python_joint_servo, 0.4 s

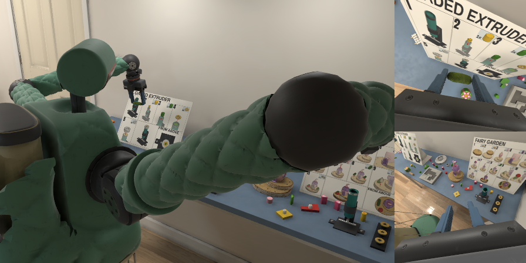R joints 8 125 -12 115 -16 45 115, 629 -474 389, 40 60 -70, 84 -55 0, 35. L joints 102 89 -89 108 87 -92 43, 635 663 252, 19 5 -98, 40 -92 3, 57. Torso joints 578. Base. Camera -304 -910 795, 61 71 -36, 76 -64 2
right.servo_j([0.146, 2.179, -0.213, 2.013, -0.286, 0.791, 2.005])
right.gripper.move(0.035)
left.servo_j([1.774, 1.552, -1.562, 1.892, 1.523, -1.601, 0.742])
left.gripper.move(0.057)
torso.move(0.578)
base.move(0.000, 0.000, 0.000)

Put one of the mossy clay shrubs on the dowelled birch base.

right.servo_j([0.148, 2.176, -0.214, 2.014, -0.290, 0.790, 2.007])
left.servo_j([1.934, 1.445, -1.733, 2.006, 1.540, -1.634, 1.118])
left.gripper.move(0.054)
torso.move(0.579)
